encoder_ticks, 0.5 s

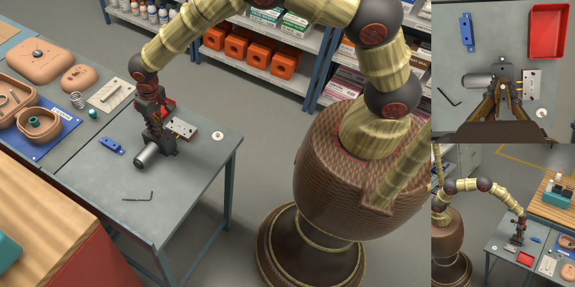R joints -11 30 34 73 0 41 21, 667 128 92, 1 0 -100, -17 -99 0, 12. Torso joints 290. Base. Camera 198 716 1017, 23 -54 -81, -92 -39 -1
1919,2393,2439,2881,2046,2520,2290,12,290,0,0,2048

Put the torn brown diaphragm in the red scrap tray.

1920,2372,2430,2889,2047,2541,2289,8,290,0,0,2048
